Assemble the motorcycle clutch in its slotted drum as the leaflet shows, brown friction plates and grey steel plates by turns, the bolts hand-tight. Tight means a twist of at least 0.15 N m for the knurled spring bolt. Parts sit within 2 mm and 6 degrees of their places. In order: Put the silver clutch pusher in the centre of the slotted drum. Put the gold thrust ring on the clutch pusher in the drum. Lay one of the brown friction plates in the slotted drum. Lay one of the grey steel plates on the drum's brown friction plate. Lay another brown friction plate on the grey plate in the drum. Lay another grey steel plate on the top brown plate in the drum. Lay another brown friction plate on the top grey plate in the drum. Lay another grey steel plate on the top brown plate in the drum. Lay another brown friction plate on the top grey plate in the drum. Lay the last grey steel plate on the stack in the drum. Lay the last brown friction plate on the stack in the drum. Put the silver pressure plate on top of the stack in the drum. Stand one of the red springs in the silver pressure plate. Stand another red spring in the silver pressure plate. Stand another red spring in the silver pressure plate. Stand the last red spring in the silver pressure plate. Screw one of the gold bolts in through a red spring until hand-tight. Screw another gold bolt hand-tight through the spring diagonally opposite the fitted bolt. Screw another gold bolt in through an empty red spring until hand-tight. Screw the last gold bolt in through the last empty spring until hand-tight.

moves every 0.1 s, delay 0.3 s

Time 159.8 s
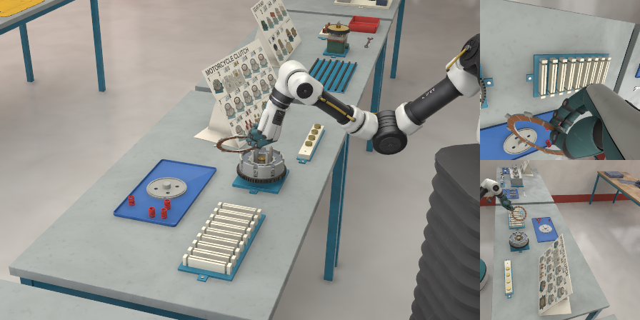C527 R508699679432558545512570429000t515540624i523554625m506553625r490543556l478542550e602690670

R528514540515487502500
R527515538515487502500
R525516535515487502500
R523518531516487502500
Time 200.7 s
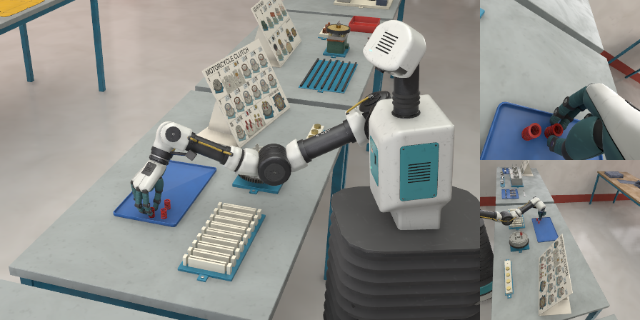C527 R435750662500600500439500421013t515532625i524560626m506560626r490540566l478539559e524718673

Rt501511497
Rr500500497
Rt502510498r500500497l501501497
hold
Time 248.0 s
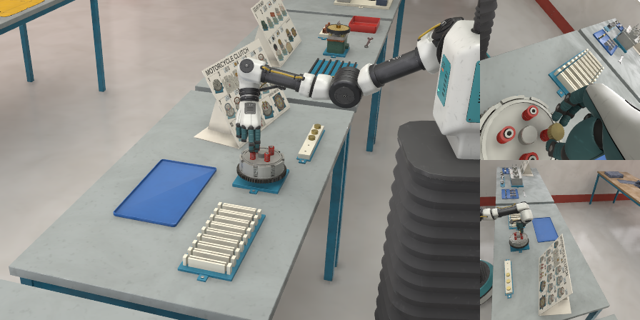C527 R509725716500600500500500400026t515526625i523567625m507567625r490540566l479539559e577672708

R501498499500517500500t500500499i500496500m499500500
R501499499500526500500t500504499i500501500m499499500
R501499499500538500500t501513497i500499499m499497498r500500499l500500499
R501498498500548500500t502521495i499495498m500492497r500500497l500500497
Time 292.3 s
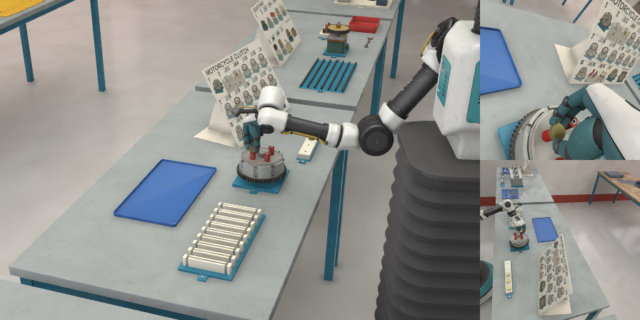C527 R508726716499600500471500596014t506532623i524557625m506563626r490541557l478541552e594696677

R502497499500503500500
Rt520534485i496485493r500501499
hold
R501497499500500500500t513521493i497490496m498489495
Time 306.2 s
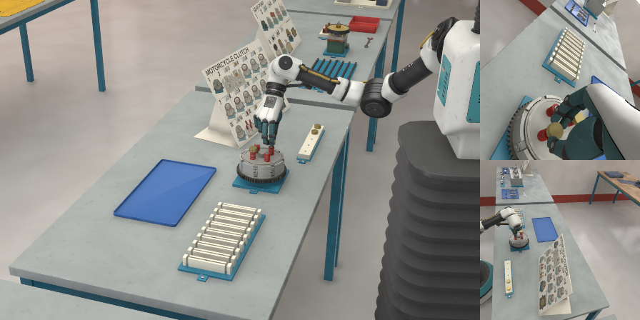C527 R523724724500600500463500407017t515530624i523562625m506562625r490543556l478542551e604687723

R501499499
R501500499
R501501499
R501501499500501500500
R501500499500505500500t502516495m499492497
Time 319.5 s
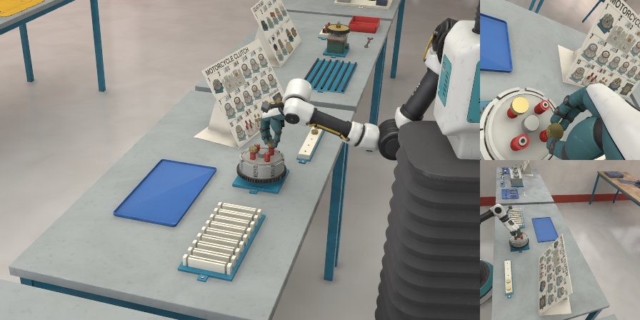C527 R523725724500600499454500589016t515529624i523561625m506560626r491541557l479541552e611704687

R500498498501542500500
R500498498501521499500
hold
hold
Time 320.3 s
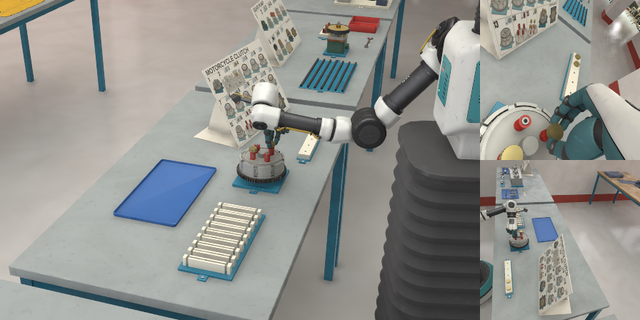C527 R524725724500600500540500592016t515528624i523560625m506560626r490542556l478542551e590693682

R499498498499462500500t499496500i500504500m500504500
R500498498500448500500t500497500
R501498498500441500500t500500499
R501498498501439500500t500501500
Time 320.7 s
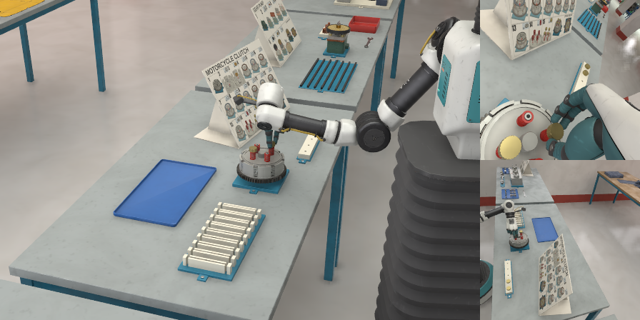C527 R523725724500600500520500598021t515526624i524563625m506563626r490542556l478542551e593695681

R501498499500438500500
R501499499500438501500
R501498499500439501500m500501500r500500501
R501498499500440500500t500501500i500501500m500503500r500499504l500499501
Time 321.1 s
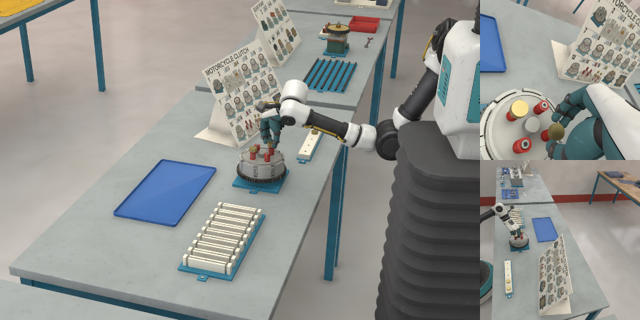C527 R523725724501600500444500583025t515525624i523565625m506565626r490542556l478542551e608703685

R501498498499442500500r500499503l500498505
R501499498499443500500r500499507l500499504
R501499499499444500500i500501500l500499503
R501498500499443500500l501500502
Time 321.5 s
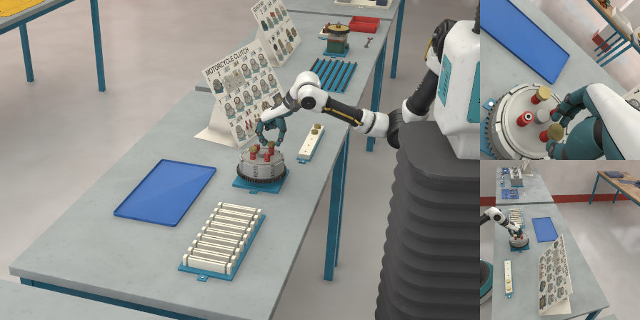C527 R523725724500600501401500516025t515526624i523566625m506566626r490541558l478541552e620703704

R501498500499442499500r500500502
R501497500499441499500l501500502
R501497500499441499500r500500501l500500502
R501498500499441499500r500500501
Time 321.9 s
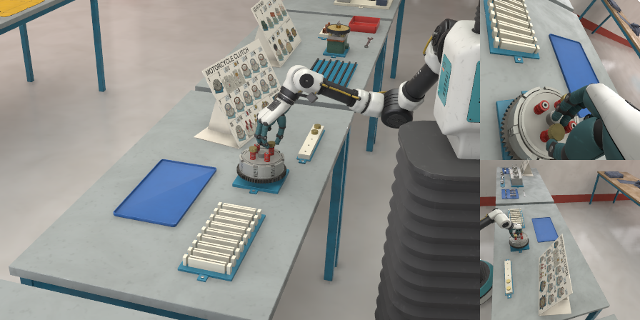C527 R523725724500600502418501442026t515526624i523567625m506568626r490540564l478540556e619695722

R501497499499451499500l500500502
R501497498499472499500m501499499
hold
R503498499500498499500
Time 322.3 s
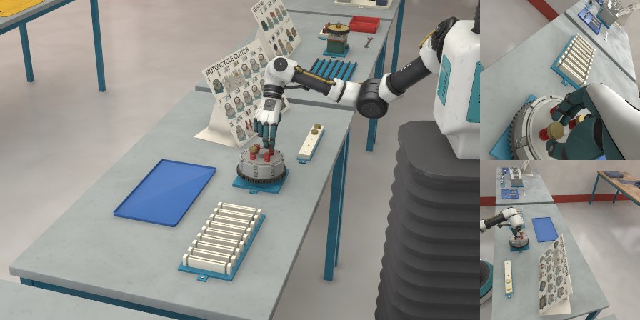C527 R523726724499600501483501401026t515526624i523567625m506568626r490540565l478540558e600686721

hold
hold
R501498499
hold
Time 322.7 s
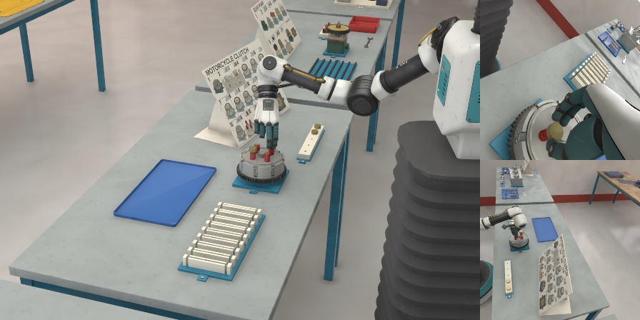C527 R523725724500600500499500400026t515526624i523567625m507567625r490540566l479540559e593682718

R501497499
R501497498
hold
hold
hold
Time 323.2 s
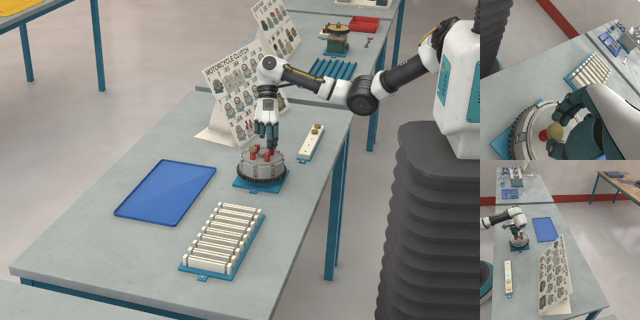C527 R523725724500600500499500400026t515526624i523567625m507567625r490540566l479540559e593682718

R501498499500501500500t500499500i500496500m500496500
R501498499500502500500
R502498499500504500500i500496500m500496500
R502499499500508500500i500496500m500496500
R501499499500516500500i500496500m500496500
R501498499500526500500i500496500m500501500
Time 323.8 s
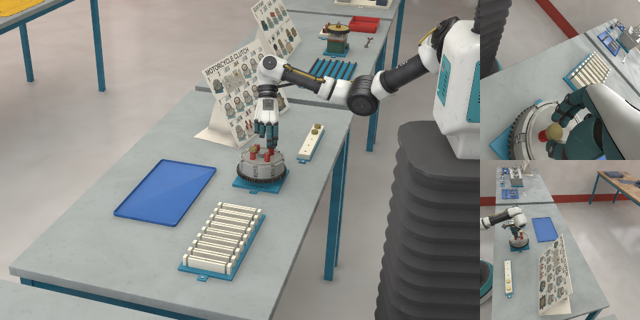C527 R523725724500600500498500400024t514525624i523564625m507564625r490540566l479540559e593682718

R501498500500541501500t501501500i500499500m499500500
R501498500501552501500t501509499i499497499m499496499r500500499l500500499
R501499499500558501500t502517496i499493497m499491497r500500497l500500497
R500498498500558501500t502521494i498490496m500489495l501500497
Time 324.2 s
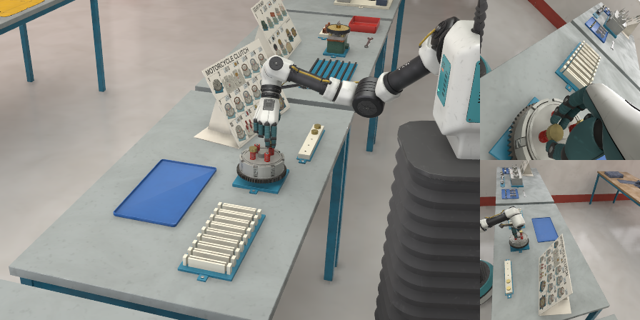C527 R523725723501600500477500403021t514525624i524561625m507561625r490540566l479540559e599685721

R500498498500557501500m500489495r500500497
R499498498500558501500t502519494i498489497m500487495r500500497l501501498
R500498499500558501500l500500498
R500498499501557500500r500500497l500500498
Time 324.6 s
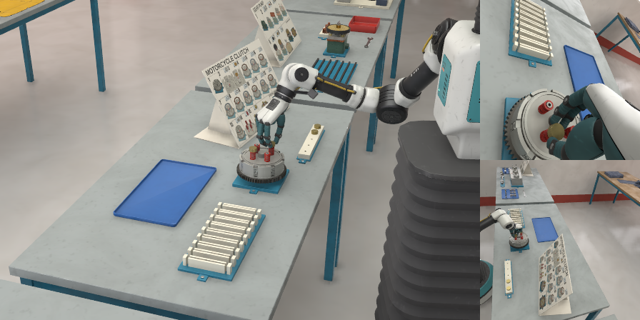C527 R524725724501600500418501443017t515529624i524560625m506562626r490540563l479540557e618693724

R500499499501558500500r500500497l500500498
R501499499501560500500
R501499499501561499500r500501498l500501498
R501499499501561499500
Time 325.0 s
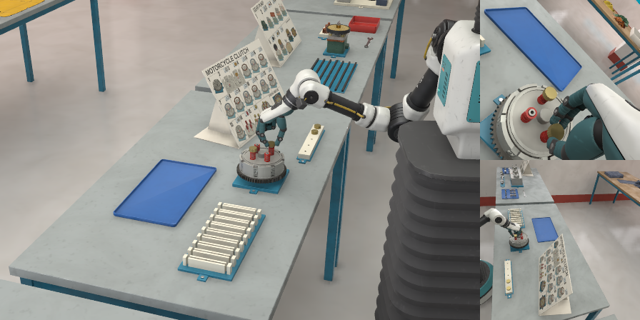C527 R523725724500600499401500516016t515529624i524559626m507562626r490540560l479540555e622702708

R502499498501561499500
R502499498500560499500r500501499l500501499
R502499498500561499500
R502499498500560499500
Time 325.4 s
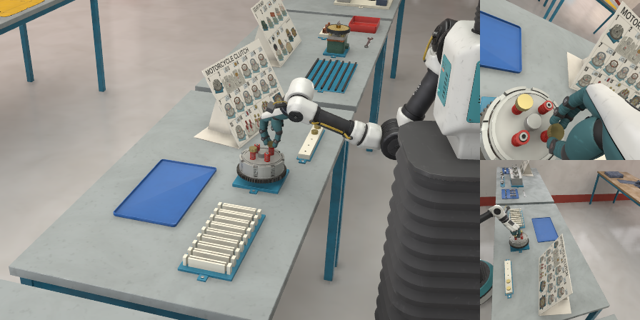C527 R523725724499600499444500583016t515529624i524559626m507561626r490541558l478541552e611704687

R502498497501544499500r499501499l500500499
R502498497500522499500
R502498497500506499500
hold
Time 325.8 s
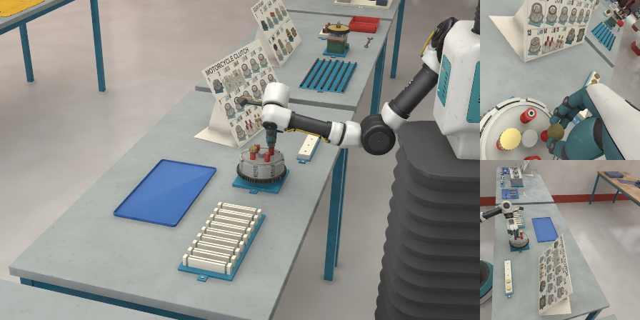C527 R523725724499600500521500598016t515529624i524559626m507561626r490542557l478542552e595696681

hold
R501498497499498500500t501513497i499493498m499492497
R501498497499495500500t500503499i500498499m500498499
R501498497500488500500t500498500i500501500m500501500
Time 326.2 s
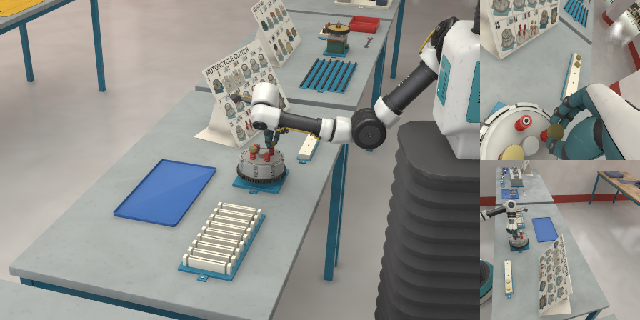C527 R523725724500600501540499592016t516529624i524560626m507561626r490542556l478542551e590693682

R501499497500478499500t499496500i499503500m500504500
R501499497500461499500t499496500i499504500m500504500
R500499498500447500500
R500498499500440500500t500501500
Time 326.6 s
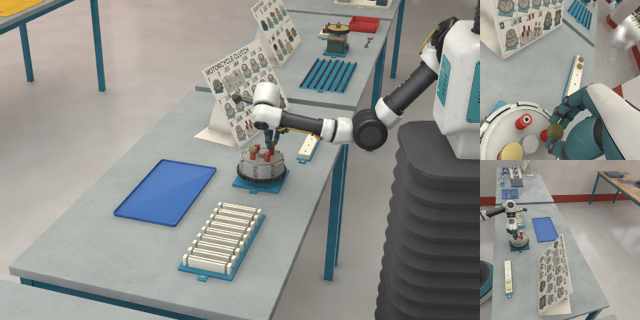C527 R523725724500600500534500594019t516528624i525561626m507562626r490542556l478542551e592694681

R501498499500439500500
R501498500500439501500
R501498499500439501500i500503500m500502500r500499502l500499502
R500497499500439501500m500501499r500498503l501498503
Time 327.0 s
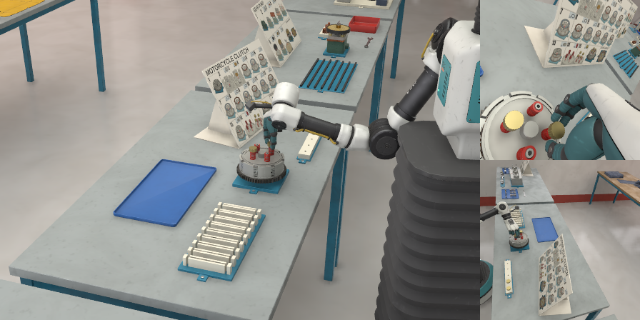C527 R523726724501600500471500596026t515525624i524565626m506566626r490542556l478542551e605702683

R500497498500439500500r500499506l501498505
R500498498499441500500i500500499r500499504l501499503
R501498498499443500500l500500502
R501498499499443500500r500500502l500500502
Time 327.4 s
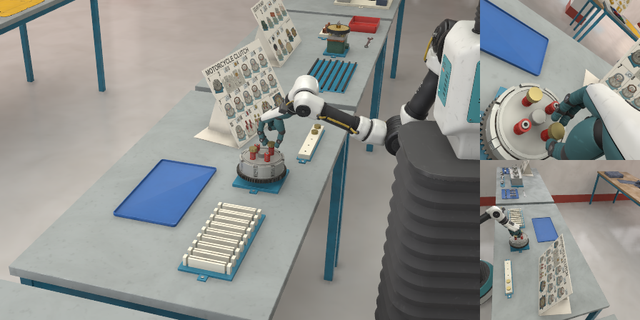C527 R523726724501600501410500544026t516527624i524567626m506568626r490541558l478541552e618705698

R501497499499442500500
R501497500498441500500r500500502
R500497500498441500500r500500502l501500502
R500497500499441500500r500500502
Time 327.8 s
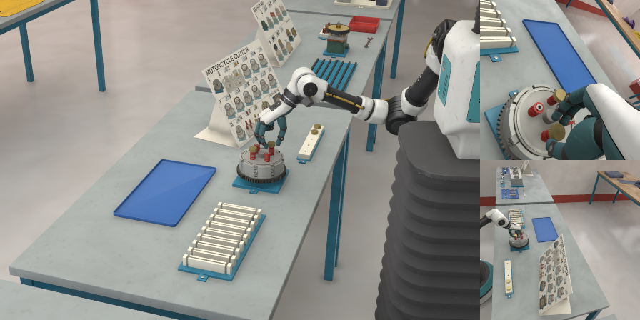C527 R523726723501600501405501468025t516527624i524567625m506567625r490540562l478540556e621697719

R500497500499441500500r500500502
R501497499499450500500t499500500l500500501
R501496498499471499500
R502497498500490499500
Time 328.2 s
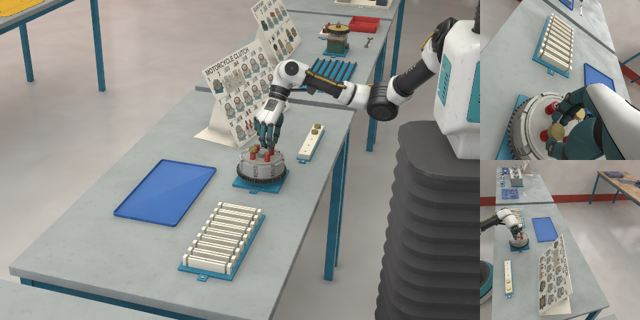C527 R524726724500600501456501410026t516526624i524567625m506567625r490540565l479539558e606688723

hold
Rt500501500
Rt501500500i500497500m500495500
R501498499
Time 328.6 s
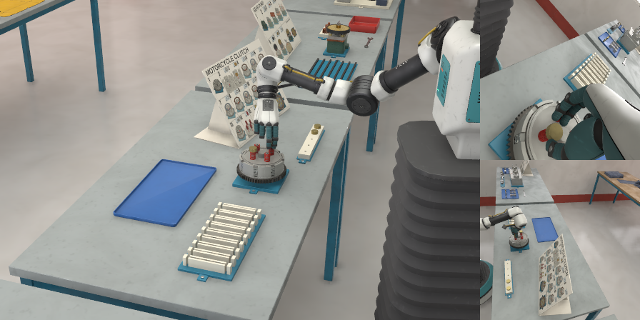C527 R523725724500600500499500400026t515526624i524567625m506567625r490540566l478539559e593682718

R502497500500502500500i500497500m500495500
R502497500500504500500i500497500m500495500
R502498500500508500500i500497500m500495500
R502498499500515500500t499500500i500497500m500500499
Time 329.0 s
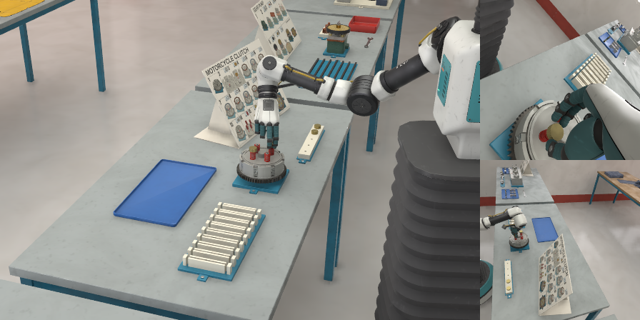C527 R524725724500600500499500400024t515526624i524565625m506564625r490540566l478539559e593682718

R502498499500525500500i500496500
R501499500500540500500m500500499
R500499500501552500500i500498500
R501498499500558500500t501508499i499498499m499496499
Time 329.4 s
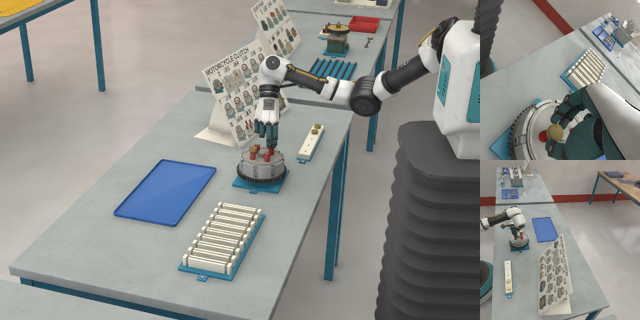C527 R524725724500600500489500401021t515526624i524562625m507562626r490540566l478539559e596684720

R500498499500558501500t502516496i498494498m499492497r500500497l501500497
R500499499500558501500t502522493i498491496m499488495
R499499499501558501500t501518494i498490496r500500497
R499498500501558501500t501518494i498489496m500487495r500500497l501500498
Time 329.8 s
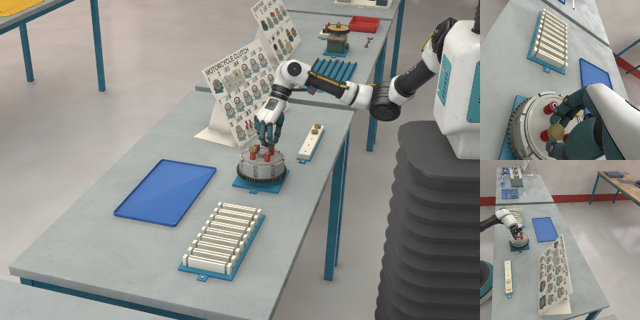C527 R524725724501600500433501426020t515527624i524560625m507564626r490540566l478539559e613691724

R499498500501557501500l501500498
R500498501501559500500i498490497r500500497l500500498
R501498501501559500500t500518494r500501497l500500498
R501498501501560499500
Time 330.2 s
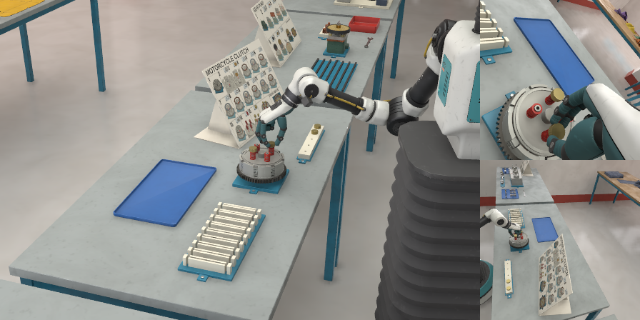C527 R524725723500600500400500495016t516531624i524560625m506563625r490540562l479539556e622700714

R502499501501560499500r500501497l500501498
R502499501501561499500
R503498501501561499500
R503498500501560499500r500501499l500501499
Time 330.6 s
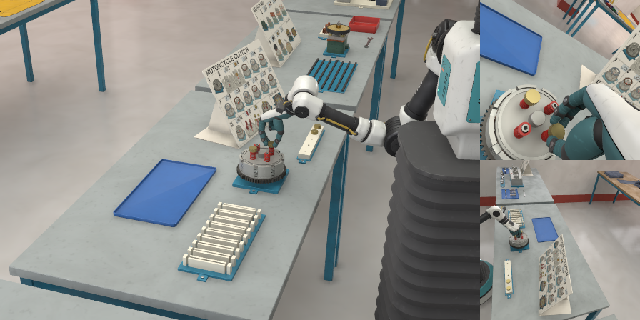C527 R523725724500600499426501568016t516531624i524560625m507563626r490541559l479539554e615705692

R504499500501560499500
R504498499501547499500
R504498499501525499500r500501499l500501499
hold
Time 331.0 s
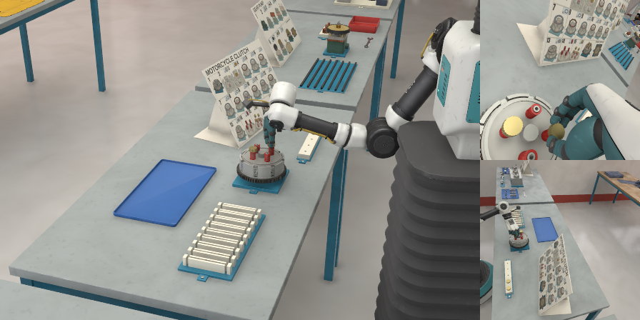C527 R523725724499600499499501600016t516530624i524560625m507563626r490541557l478541552e599699682

hold
Rt499518494i498491497m499489495
R504498499499498500500t499509498i499496499m499495498
R503498499499495500500t499500500i500500499m500501500
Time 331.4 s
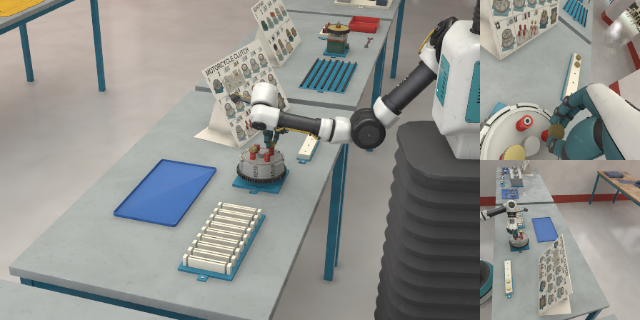C527 R523725724500600501540499592016t516530624i524559625m507563626r490542556l478542551e590693682

R503499499499488499500t500498500i500502500m500502500
R503499498500478499500t499497500i500503500m501504500
R502499499500461500500
R501499499499447500500m500502500
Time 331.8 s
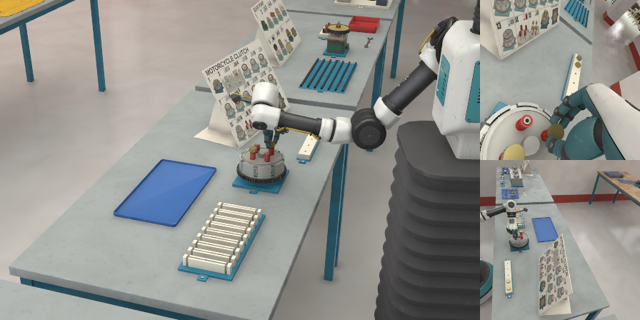C527 R523725724499600501538500592018t517529624i524560625m506563626r490543556l478542551e591693682

R500499500500439500500t500501500
R500499499500437500500
R500498499500437501500i499499499
R500497499500437501500
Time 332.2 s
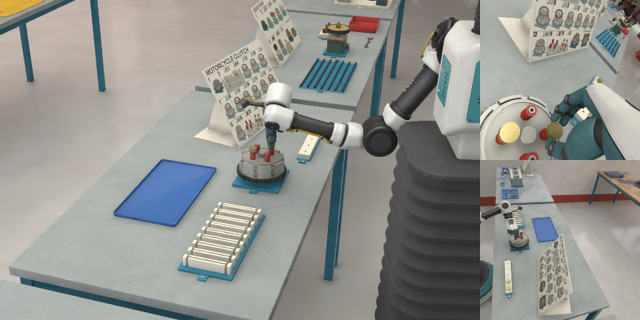C527 R524725724500600500494500600024t516527624i524564626m507567626r490543556l478542551e600700682

R501497499500438501500
R501497498500440501500
R501497498499441501500
R501498498499442501500
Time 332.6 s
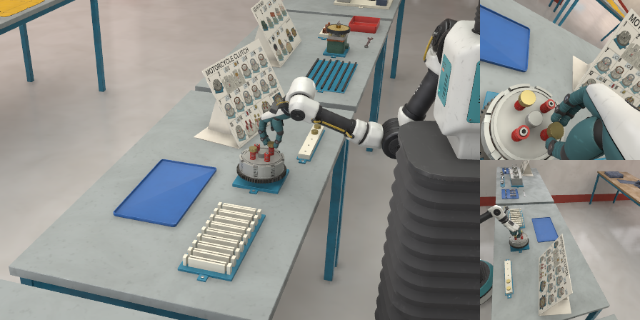C527 R523726724501600500422501562023t516528624i524564625m507567626r490543556l478542551e616705693

R501497498499442501500i501499500
R501497498499441501500
R501496499499440501500
R501496499499440501500
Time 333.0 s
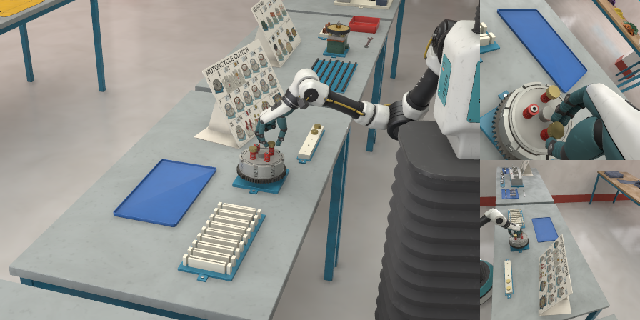C527 R524726724501600501401501488023t516528624i523564625m507567626r490543556l478542551e622699715

R500496499499440500500
R500497499499440500500
R500496498498448500500i499503500m500501500r500499502l500499501
R501496498498468500500
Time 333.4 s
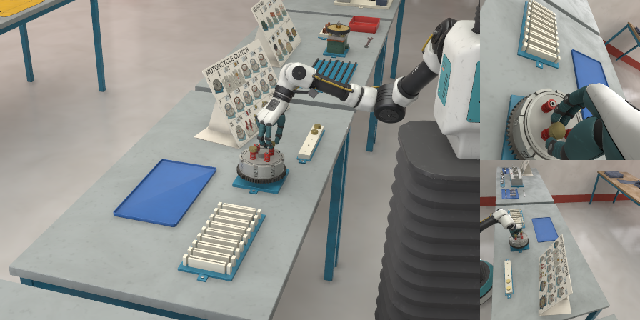C527 R524726724501600501438502422023t516528624i524564625m507567626r490543556l478542551e612690724

Rt499499500r500499503l500500502
Rl500500501
Rr500500502l501500501
R501497499t499503500i500498500m500495499r500499507l501498507
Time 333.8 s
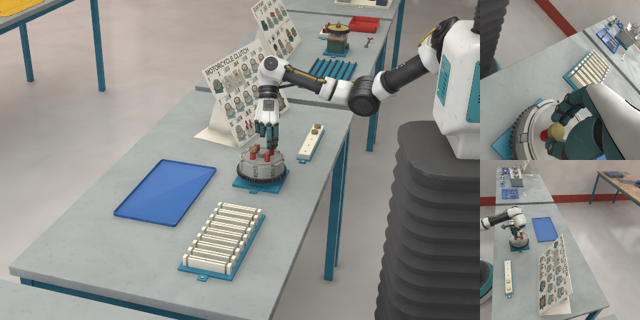C527 R524726724501600500499500400024t517527624i524566625m507568626r490542557l478541551e593682718

R500497499500501501500t499505500i500497500m500494499l501498507
R499497498500502501500
R499498499501504500500t499499500i500497500m500495500
R500498498500506500500i500497500m500501500
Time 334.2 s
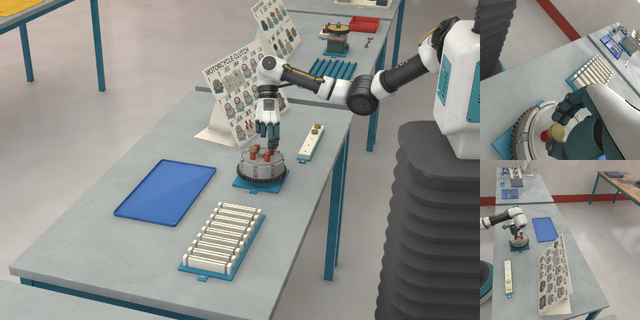C527 R524725724500600500501500400025t516527624i523566625m507567626r490541561l478541554e592682718

R501498498500514500500i500497501
R501498499500524500500i500496501
R501499500500538500500t500504499i500500499m499499500
R501499499500551500500t501511497i499497498m499495498r500500499l500500499
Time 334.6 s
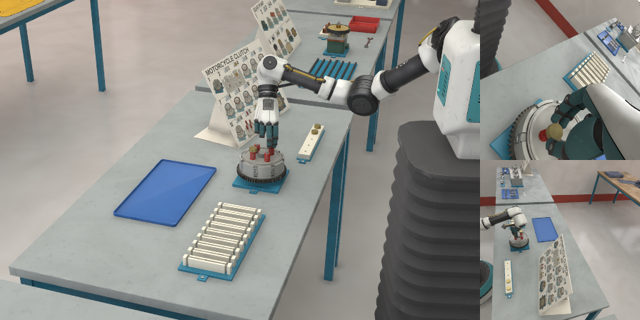C527 R523725724500600500496500400021t515526625i524563625m507563626r490540566l479539559e593683718

R501499499500558501500t502517496i499494497m499492497r500500497l501500497
R500498498500559501500t503520494i498490497m500490496
R500498498500558501500t503520494i498489497m500490496r500500497
R499498497500557501500r500500497l500500498
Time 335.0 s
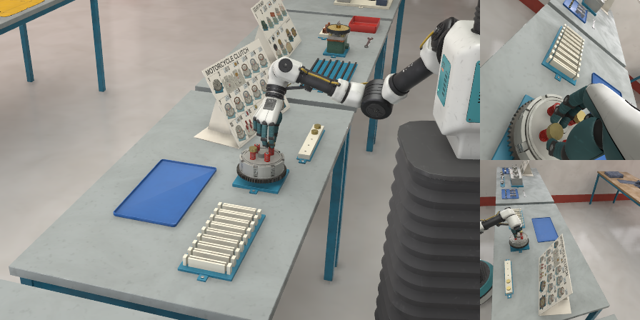C527 R523725724501600500451501413019t514528624i524562625m506563625r490540566l479539559e607688724

R499498498501558501500l500500498
R499498498501558500500r500500497l500500498
R499498499501559500500r500500497l501501498
R499498499501560500500
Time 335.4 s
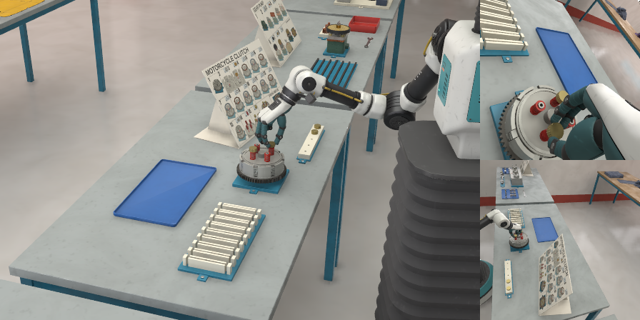C527 R523725724500600500404500473017t514530624i523561625m506562625r490540562l479539556e622697719

R500498499501561499500r499501497l500501498
R500498499501562499500
R500498499501562499500
R500498499501561499500t504520493r500501499l500501499
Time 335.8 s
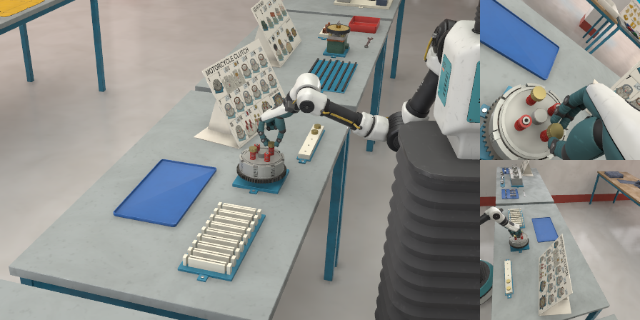C527 R523725724499600499413500550017t514530624i523561625m506562625r491540559l479540554e618705697

R500498499501561499500
R500498499500561499500
R501497499501549499500r500502499
R501497499501527499500
